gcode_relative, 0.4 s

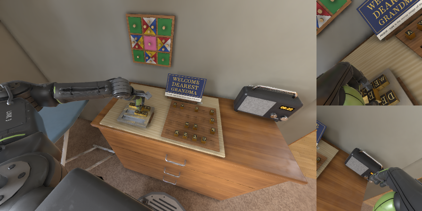R 436 -306 353, 0 0 -100, 100 0 0, 96, tips 15 -12 123, 21 106 124, 4 106 125, -13 107 122, -28 104 102. L 463 297 82, 0 0 -100, -99 -12 0, 10, tips 15 -29 124, 16 -64 125, 6 -45 63, -10 -43 56, -22 -42 51. Base. Head 24 45. Camera 96 33 533, 65 28 -71, 40 -92 0

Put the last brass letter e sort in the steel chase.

T1 G91 G1 X0.1 Y0.5 Z0.0
T2 G91 G1 X-13.7 Y40.6 Z-7.4 A0.0 B0.0 C0.0 S0.0
